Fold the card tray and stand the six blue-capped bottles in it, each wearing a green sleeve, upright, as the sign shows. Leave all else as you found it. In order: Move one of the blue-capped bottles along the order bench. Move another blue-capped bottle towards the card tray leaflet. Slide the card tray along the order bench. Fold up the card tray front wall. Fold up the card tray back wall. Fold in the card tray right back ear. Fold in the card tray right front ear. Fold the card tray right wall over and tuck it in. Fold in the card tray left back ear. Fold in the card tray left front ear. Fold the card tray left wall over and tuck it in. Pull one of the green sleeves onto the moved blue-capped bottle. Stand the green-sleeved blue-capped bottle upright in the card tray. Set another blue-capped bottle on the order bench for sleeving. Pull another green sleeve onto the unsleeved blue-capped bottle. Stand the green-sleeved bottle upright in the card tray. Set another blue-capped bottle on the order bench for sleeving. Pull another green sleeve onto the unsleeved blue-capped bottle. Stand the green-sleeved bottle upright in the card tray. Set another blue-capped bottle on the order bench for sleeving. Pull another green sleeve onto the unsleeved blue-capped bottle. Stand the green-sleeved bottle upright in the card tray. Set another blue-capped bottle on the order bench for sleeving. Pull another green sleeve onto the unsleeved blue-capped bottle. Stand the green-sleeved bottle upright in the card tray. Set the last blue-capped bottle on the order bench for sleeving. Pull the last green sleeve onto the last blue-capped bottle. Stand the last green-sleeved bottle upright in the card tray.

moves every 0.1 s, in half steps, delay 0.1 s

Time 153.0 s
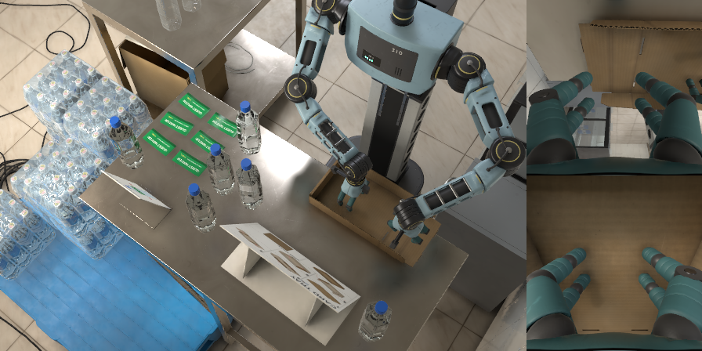C562 R547960470500600500561500579064t518460631i519540631m481540631r481460631e505888531 L583929424516597519421501561045t519530632i519469631m481467632r481534632e640861449

L450520440t500487499i500513499m500513499r500487499
L452524442t500489500i500513500m500513500r500486500
L456526448t500495500i500507500m500511500r500488500
Rr500500501 L464530456t500497500i500505500m500505500r500494500
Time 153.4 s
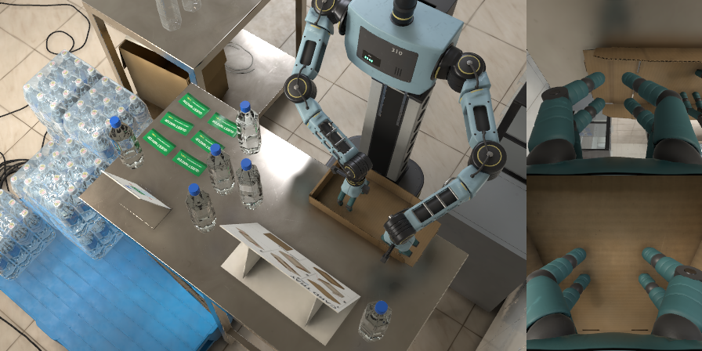C562 R547960470500600500561500579064t518460631i519540631m481540631r481460631e505888531 L575933413516597520421500562012t519513631i519485631m481484631r481517631e624864447

L474530466t500498499i500503499m500503499r500497499
L484524478496502502500t500493497i500510496m500509496r500491496
Rt501500500 Lt500498499i500503499m500504498r500495498
L496506496t500495498i500508497m500509496r500491496
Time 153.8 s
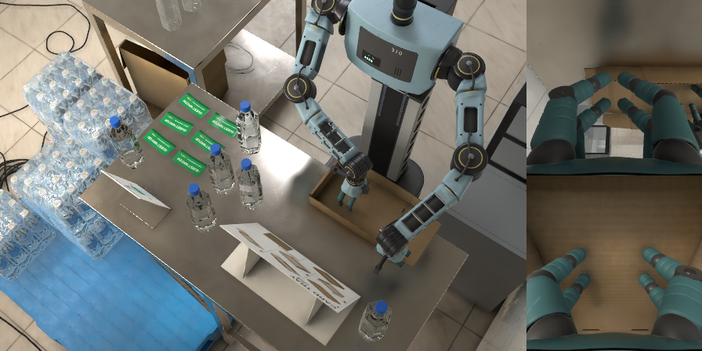C562 R547960470500600500561500579064t518460631i519540631m481540631r481460631e505888531 L571936408516597519421500562004t519510630i519490630m481489630r481511630e617866448

Lt500493497i500511495m500512495r500488495
Rm500499500 L500500500500500500500t500494498i500510496m500511496
Rt500501501 Lt500504503i500494503m500495503r500505503
Ri500501500
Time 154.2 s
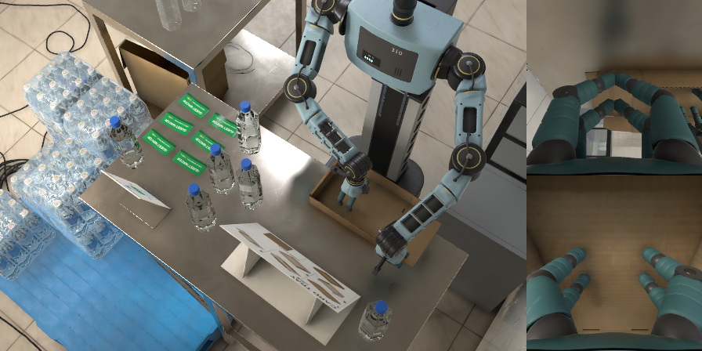C562 R547960470500600500561500579064t519460631i519540631m481540631r481460631e505888531 L570937408515597518422501562000t519507629i519495628m481494629r481506629e617866448

Lt500504501m500495502r500505502
Rt499500500
Li500499500r500501500
hold
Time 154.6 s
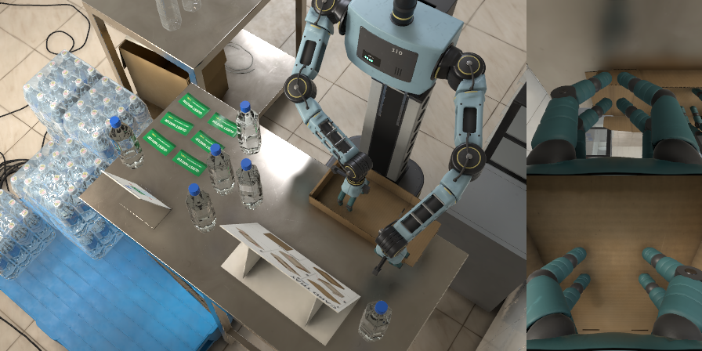C562 R547960470500600500561500579064t519460631i519540631m481540631r481460631e505888531 L570937408515597519422501562006t519511631i519489631m481489631r481511631e617866448

hold
L500530500
L498560500500498500500
L498586500
L502590504
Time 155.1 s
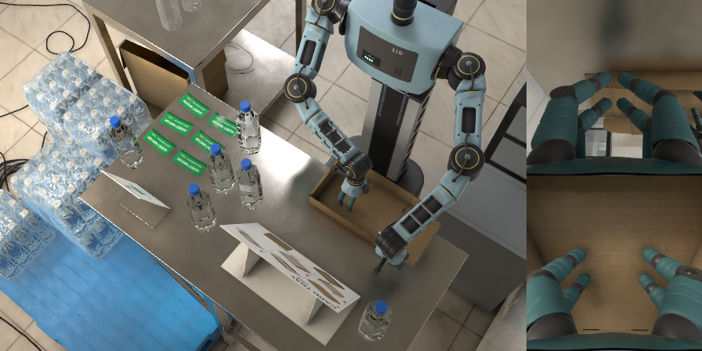C562 R547960470500600500561500579064t519460631i519540631m481540631r481460631e505888531 L570942408515597519421500562006t519512631i519489631m481489631r481511631e614869449

L528570522
L556542544
Ri500500501r500499500 L568516572500500502500
L566504594
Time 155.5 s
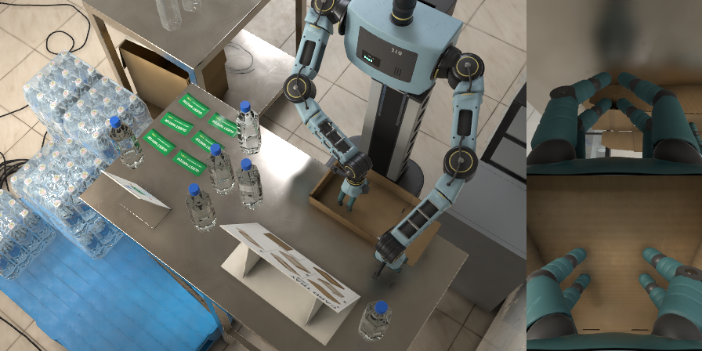C562 R547960470500600500561500579064t519460631i519540631m481540631r481460631e505888531 L573952410516597519421501562006t519512631i519489631m481489631r481511631e617873450

L542500610e602482500
L518500618
Rm500499501 L488500614
L464500604
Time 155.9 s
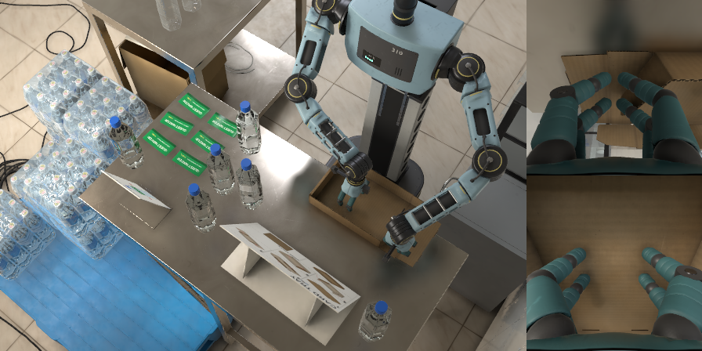C562 R547960470500600500561500579064t519460631i519540631m481540631r481460631e505888531 L581953425515597518421501562006t519512631i519489631m481489631r481510631e634870449

L440500582t500500501
L424500562
L428500538
L442500520
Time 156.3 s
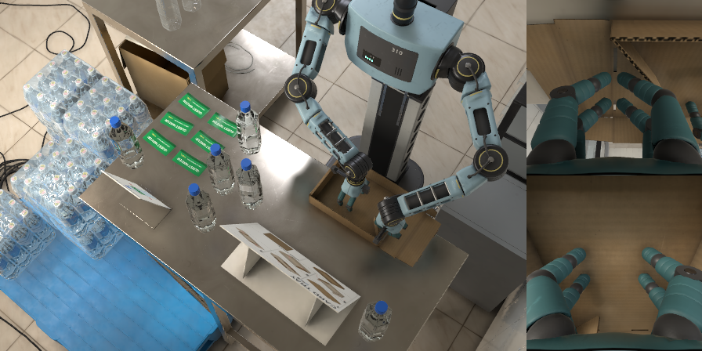C562 R547960470500600500561500579064t519460631i519540631m481540631r481460631e505888531 L574953439515597519421500562006t519511631i519489631m481489631r481511631e633871449

Ri500501501 L466498508
Rt500501500 L486494504
L504472506
L524448512t500501500
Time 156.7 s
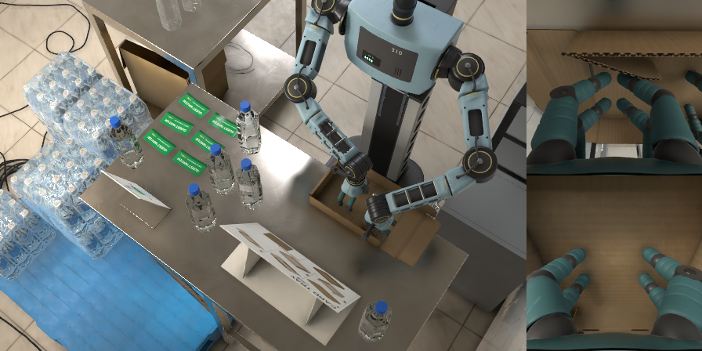C562 R547960470500600500561500579064t519460631i519540631m481540631r481460631e506888531 L566952441515597519421500561006t519511631i519489631m481489631r481511631e627872449

L554432526
L586430538
L616442554
L636460562
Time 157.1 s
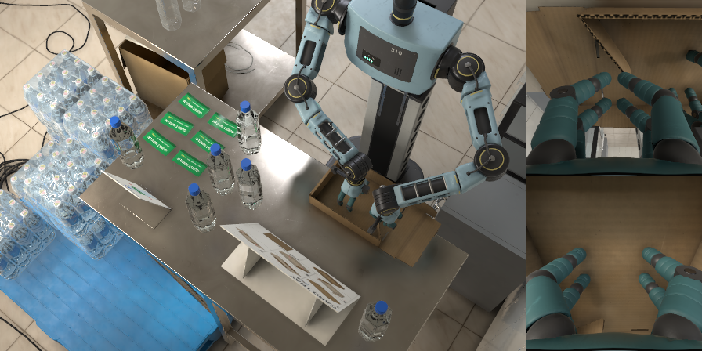C562 R547960470500600500561500579064t519460631i519540631m481540631r481460631e506888531 L575943445514597518421500562007t519512631i519489631m481489631r481511631e641866450

Ri500501500 L650482570t500499500
L652504572
L644526570
L630548564
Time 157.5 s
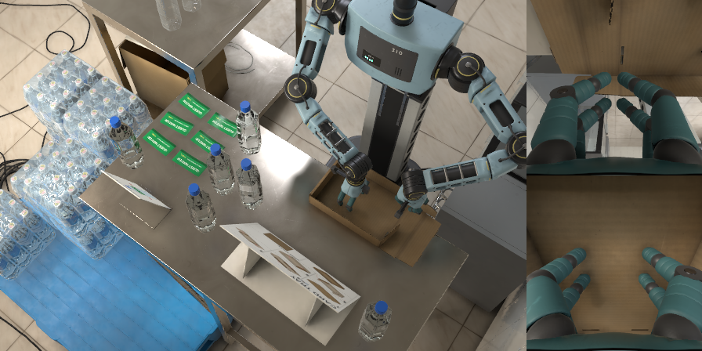C562 R547960470500600500561500579064t519460631i519540631m481540631r481460631e505888531 L597940455514597518421500562006t519511631i519489631m481489631r481511631e663862459

Rr500500501 L602566550
L570574530
Rt499501501 L532558488
L500534446
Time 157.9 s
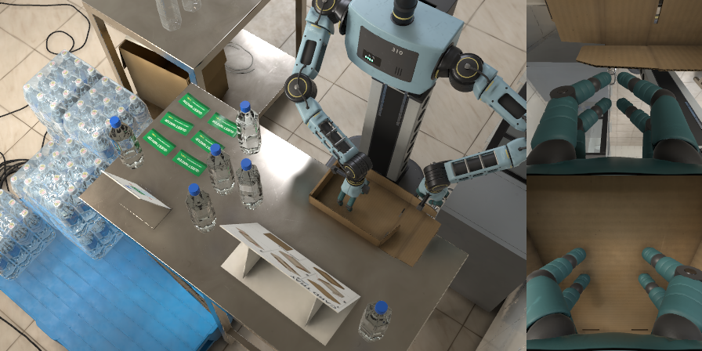C562 R547960470500600500561500579064t519460631i519540631m481540631r481460631e505888531 L611948462514597519421500561006t519511631i519489631m481489631r481511631e670861464

L464514416e452512464
L432504410
Rt500501500 L394500432
L368500464
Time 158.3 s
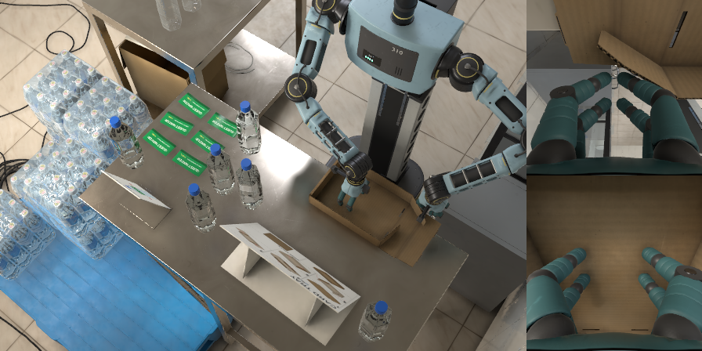C562 R547960470500600500561500579064t518460631i519540631m481540631r481460631e505888531 L609953453515597519421500562006t519511631i519489631m481489631r481511631e665863460

L366500504t500501500
Rm500499500 L380500534
L408498558498500500500
L434498570
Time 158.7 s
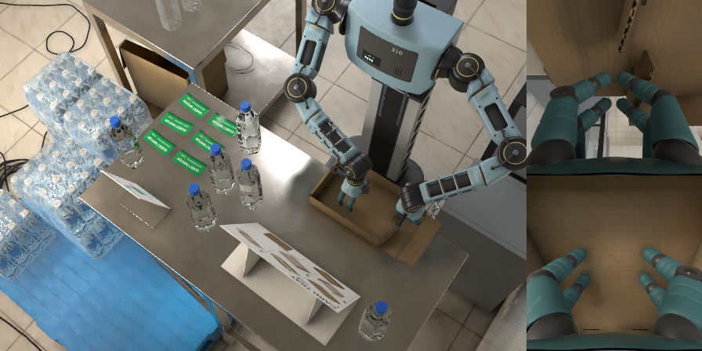C562 R547960470500600500561500579064t518460631i519540631m481540631r481460631e505888531 L590953450515597520421500562006t519511631i519489631m481489631r481510631e650867453

L460500564
Rr500499500 L476500548
L490500528r500502501
L496494514
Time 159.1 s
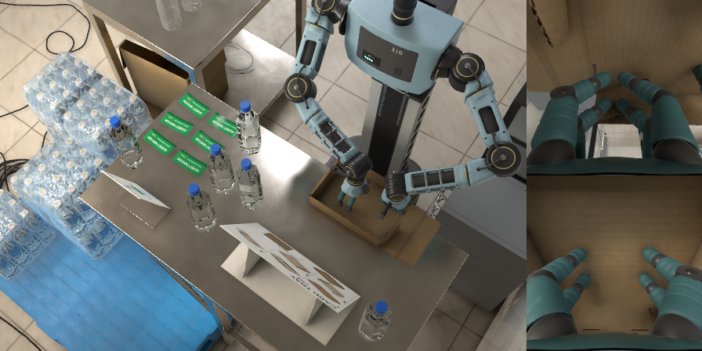C562 R547960470500600500561500579064t518460631i519540631m481540631r481460631e505888531 L581952460515597519421500562006t519511631i519489631m481489631r481510631e643870451

L498458506
Ri500500501 L500418502t500506500i500494500m500494500r500508500
L512404496502500508500t500517500i500483500m500483500r500521500
L530416488504498516500r500520499
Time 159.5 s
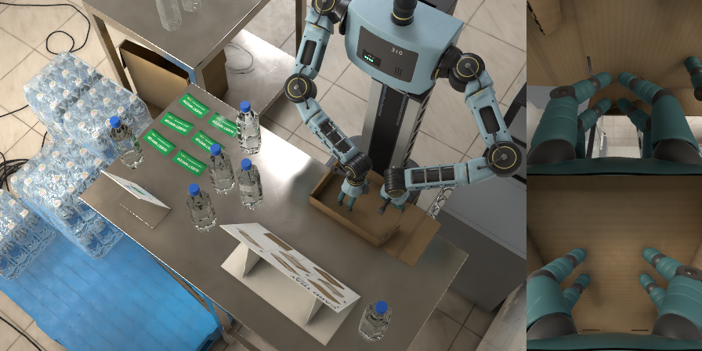C562 R547960470500600500561500579064t518460631i519540631m481540631r481460631e506888531 L581948461515597519421500561009t519513631i519488631m481488631r481513631e644868451

L560446476508496526500r500511500
L584472464512496532500r500502500
Rm500499501 L606494454512496536500
L618512450512496540500
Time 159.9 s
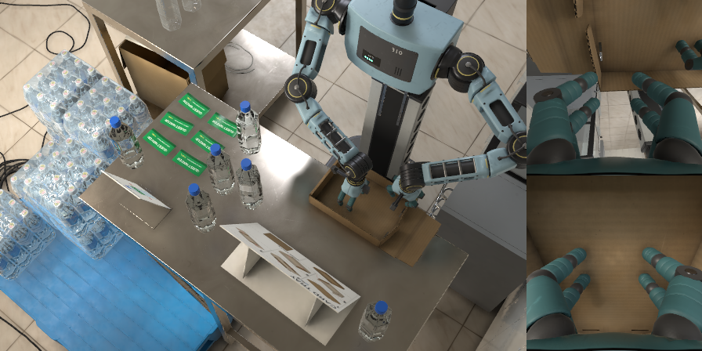C562 R547960470500600500561500579064t518460631i519540631m481540631r481460631e506888531 L587937458503598522421489560039t519528631i519473631m481473631r481529631e658862456

L622528448512494542500
L620542448512494544500
Rm500499501 L612554450512494542500
L600562456510494540500
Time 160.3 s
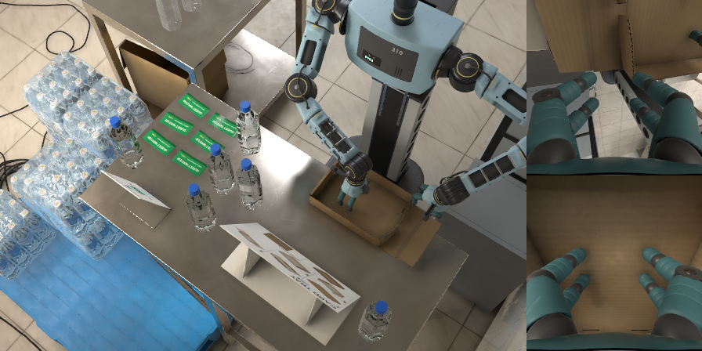C562 R547960470500600500561500579064t518460631i519540631m481540631r481460631e506888531 L607941450479593529425465556040t519528631i519472631m481472631r481528631e677856471

L580568464508494536500
L558566474506496530500
L536550484502498520500
L518530492
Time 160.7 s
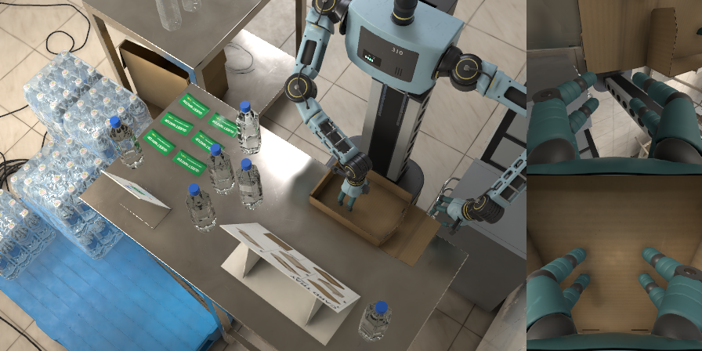C562 R547960470500600500561500579064t518460631i519540631m481540631r481460631e505888531 L619951445461586533432449552040t519528631i519472631m481472631r481528631e678856472

hold
hold
Rr500501500
Rr500501500
